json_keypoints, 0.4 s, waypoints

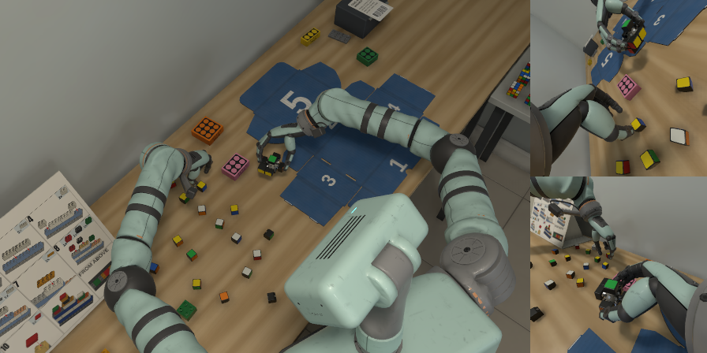R 594 -126 84, -37 52 -77, 81 59 0, 50, tips 12 7 105, 21 69 105, 7 70 105. L 659 40 59, 5 2 -100, -42 91 0, 17, tips 12 -19 104, 13 -60 105, 6 -36 63. Base. Camera -49 246 1185, 47 -26 -84, -49 -87 -1
{"right": {"points": [639.0, -188.5, 176.1, 566.0, -146.7, 83.7, 622.4, -106.0, 83.7], "thumb": [12.4, 7.4, 104.6], "index": [21.4, 69.3, 105.4], "middle": [6.7, 69.8, 105.0]}, "left": {"points": [652.8, 37.1, 179.0, 651.4, 56.9, 59.2, 667.1, 23.2, 59.2], "thumb": [12.3, -18.6, 104.5], "index": [12.6, -60.5, 105.0], "middle": [5.5, -36.3, 62.5]}, "base": [0.0, 0.0, 0.000]}

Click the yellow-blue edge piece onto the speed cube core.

{"right": {"points": [646.8, -197.0, 168.0, 572.9, -146.1, 83.6, 617.1, -112.1, 83.8], "thumb": [15.8, 44.4, 95.1], "index": [18.6, 50.5, 101.9], "middle": [4.6, 51.9, 100.6]}, "left": {"points": [652.8, 38.1, 178.8, 651.4, 57.9, 59.0, 667.2, 24.1, 59.0], "thumb": [12.4, -18.4, 104.5], "index": [12.6, -60.6, 105.0], "middle": [5.2, -36.4, 62.1]}, "base": [0.0, -0.1, 0.000]}
